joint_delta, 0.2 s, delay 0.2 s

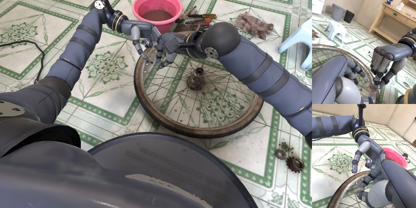R joints 60 11 -68 102 51 -63 41, 456 163 283, -14 31 -94, 68 72 14, 0, tips 15 37 124, 16 56 125, 6 45 63, -10 43 56, -22 42 51. L joints 30 33 -9 77 110 -96 -4, 485 201 285, -61 -70 -38, -73 68 -7, 30, tips 15 -16 125, 15 -78 125, 6 -44 74, -10 -41 66, -21 -39 60. Torso joints 9. Camera 109 26 702, 43 19 -88, 40 -92 0

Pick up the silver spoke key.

R477526557437676513458500t501510497i502490496m500500500r500499501l500500500 L510483511538493493382482t500488500i500512500m500500500r500500500l500500500
